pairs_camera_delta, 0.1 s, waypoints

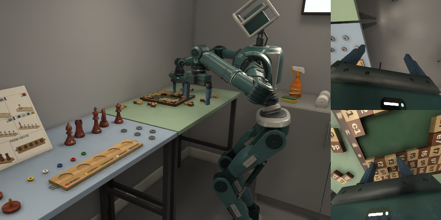R 95 -125 2081, -2 95 31, -85 -18 49, 58. L 141 -48 1316, -2 95 30, 67 24 -70, 110. Base. Camera 1373, 2 -95 -31

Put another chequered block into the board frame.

R: position x=+2 y=+7 z=+2 rotation rx=-0.1 ry=+0.9 rz=-0.3 grip=-11 | L: position x=+0 y=-1 z=+0 | base forward=+0 left=+0 turn_left=+0.0
